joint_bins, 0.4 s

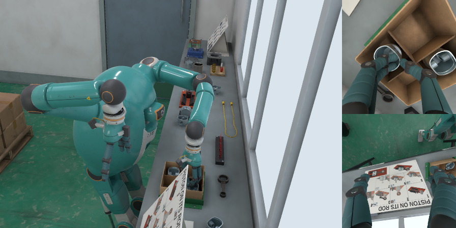R joints 80 142 -52 108 125 -105 -92, 203 -526 337, 0 0 -100, 0 100 0, 126, tips 0 -75 146, 12 74 147, -12 74 147. L joints 115 4 -88 71 -78 70 -126, 380 -213 58, 1 -10 -99, -83 55 -6, 3, tips 0 9 145, 12 -11 146, -12 -12 146. Torso joints 462. Base. Camera 575 -1295 982, -23 84 -49, 96 29 5

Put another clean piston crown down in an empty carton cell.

128 128 128 128 128 128 128 255 128 128 128 128 128 128 128 128 128 127 127 127 128 127 127 128 0 128 137 134 128 120 133 128 121 132 128 128 128 128
